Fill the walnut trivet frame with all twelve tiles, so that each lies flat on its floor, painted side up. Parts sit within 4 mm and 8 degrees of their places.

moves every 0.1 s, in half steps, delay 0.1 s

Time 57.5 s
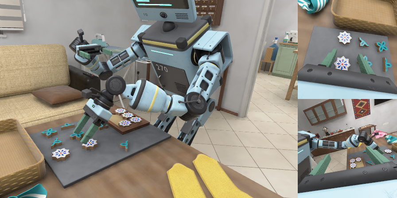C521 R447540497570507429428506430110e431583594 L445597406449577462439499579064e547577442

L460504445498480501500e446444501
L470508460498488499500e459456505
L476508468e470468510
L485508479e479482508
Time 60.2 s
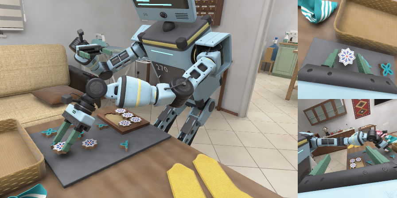C521 R447540497570507429428506430110e431583594 L435597397453577456432500573055e535563442

L533496601502534501500
L536500606500534500500
L533500609500534500500
L533500608502534501500
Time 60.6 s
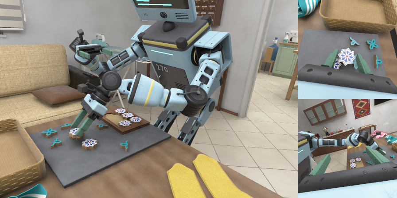C521 R447540497570507429428506430110e431583594 L443595420443577470453500588055e551572437

L535502608502534501500
L537502609501536498500
L537500611501536498500
L535500610502534501500
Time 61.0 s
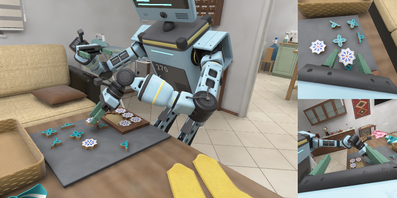C521 R447540497570507429428506430110e431583594 L450595441438577483474500597055e557575436

L534502606502532501500
L534500599500532500500
L529502581501526498500
L517508549502516499500
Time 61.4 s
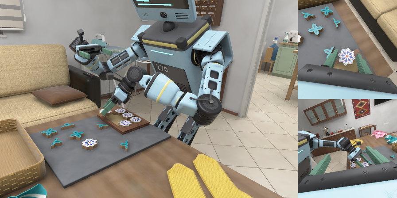C521 R447540497570507429428506430110e431583594 L458594464435576499498500600055e561578437

L506510523
L502508507500502500500
L499504502
L500502500
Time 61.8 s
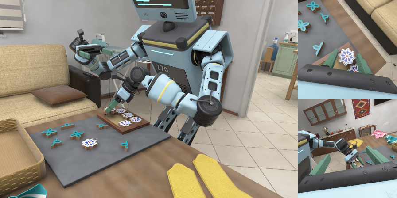C521 R447540497570507429428506430110e431583594 L461596471436577504506500600055e562579438

hold
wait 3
L501502498
L501506498
L500510500
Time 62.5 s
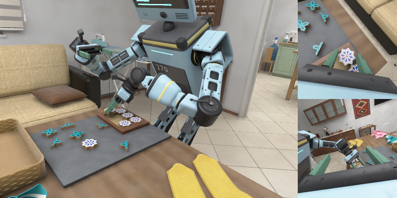C521 R447540497570507429428506430110e431583594 L461597471436577504506500600055e562579438

L500512500
L502512501
L502514501
L500514500
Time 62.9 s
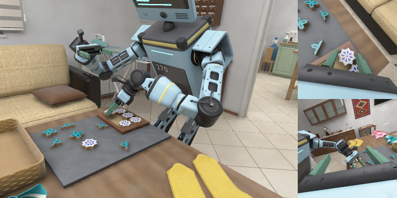C521 R447540497570507429428506430110e431583594 L461600471436577504506500600055e563581438

L500512500e502500499
Le501496496
L500500500
hold
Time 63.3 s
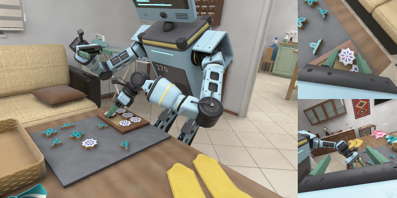C521 R447540497570507429428506430110e431583594 L461601471436577504506500600055e564581438

hold
L500500500500498500509
hold
L500500500500500500500
hold
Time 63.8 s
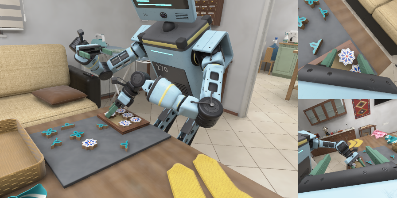C521 R447540497570507429428506430110e431583594 L461601471436577503505500600064e564581438

L500494500
L500482500
L498474487
L495474459
L491482431501502498500
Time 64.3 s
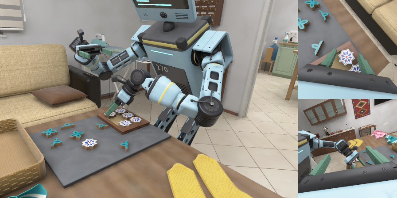C521 R447540497570507429428506430110e431583594 L461597468436577503505500600064e564578436

L489494416
L488500405501502498500
L488504403501502498500
L487504402499502498500
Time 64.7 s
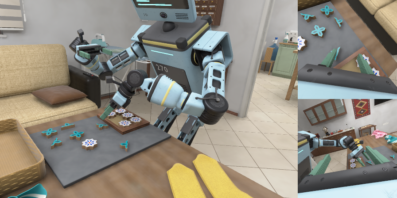C521 R447540497570507429428506430110e431583594 L458596449437578505507499600064e566573433

L486502404
L487502407501502498500
L489502407
L491506416500502500500
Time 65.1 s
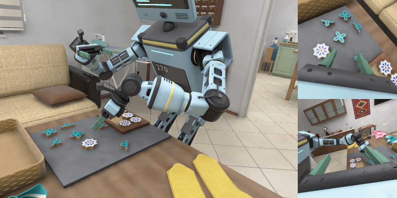C521 R447540497570507429428506430110e431583594 L455597428438578506508499600064e564569432

L491510429498502499500
L492512448
L494510463
L498506477
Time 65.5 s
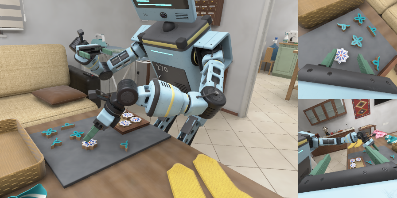C521 R447540497570507429428506430110e431583594 L453599415439579506510499600064e560568432

hold
hold
hold
L500502500
hold
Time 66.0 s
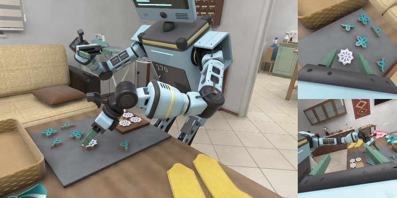C521 R447540497570507429428506430110e431583594 L453599412438579506509500600064e559567432

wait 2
L498508499
L497516497500502500500
L499520498
L501518498
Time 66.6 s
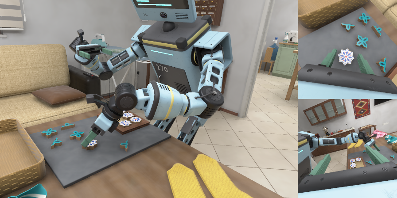C521 R447540497570507429428506430110e431583594 L452602412439579506510500600064e559568433

L500510500
hold
hold
hold
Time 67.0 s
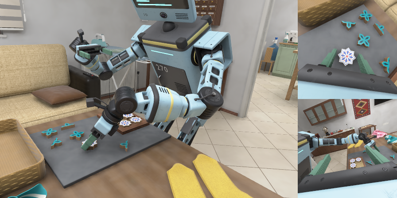C521 R447540497570507429428506430110e431583594 L452604412439579506510500600064e559569433

L500500500500500500488
hold
hold
hold
L500492500
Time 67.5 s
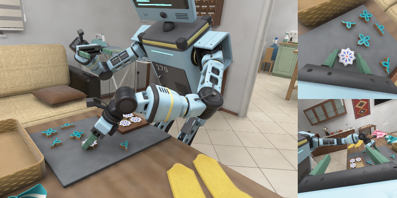C521 R447540497570507429428506430110e431583594 L452604412439579506510500600055e559569433

L500480500
L504468509
L510458530
L520464554500498500500
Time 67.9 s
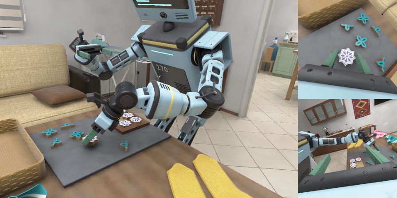C521 R447540497570507429428506430110e431583594 L453599414439579506510500600055e559568432

L530482577
L534496591501498498500
L535498595502498501500
L535500595502498501500
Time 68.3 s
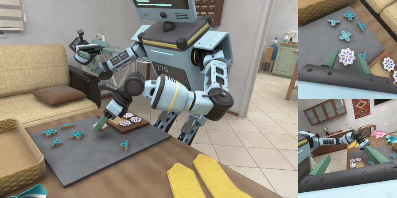C521 R447540497570507429428506430110e431583594 L460595431439579505508500600055e567569431

L535502595500498500500
L533500593501498498500
L531498586501498498500
L524502567500498500500
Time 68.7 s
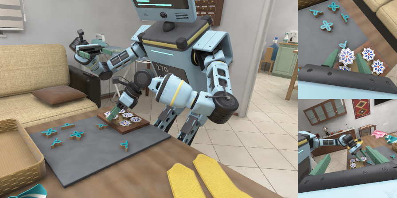C521 R447540497570507429428506430110e431583594 L468595454439579504506500600055e573573432

L514506544
L508510523
L502508509
L499506502
